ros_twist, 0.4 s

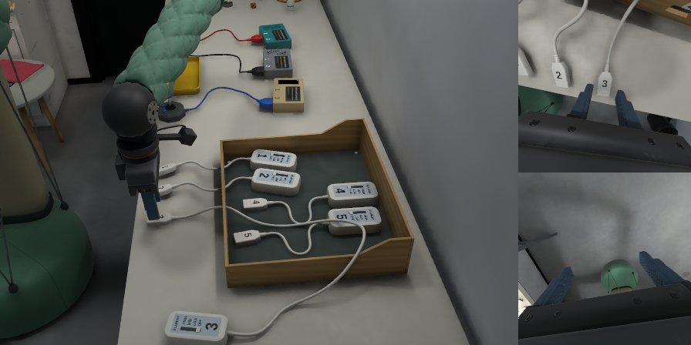R 809 31 303, 0 0 -100, 0 -100 0, 110. L 598 655 42, 0 3 -100, 100 3 0, 38. Camera 1351 812 716, -77 4 -63, 8 100 -3

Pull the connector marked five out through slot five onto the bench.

right_twist: {linear: {x: 0.001, y: 0.000, z: -0.001}, angular: {x: 0.00, y: 0.00, z: 0.00}}
right_gripper: {position: 0.110}
left_twist: {linear: {x: 0.081, y: 0.196, z: 0.080}, angular: {x: -0.03, y: -0.01, z: 0.15}}
left_gripper: {position: 0.033}
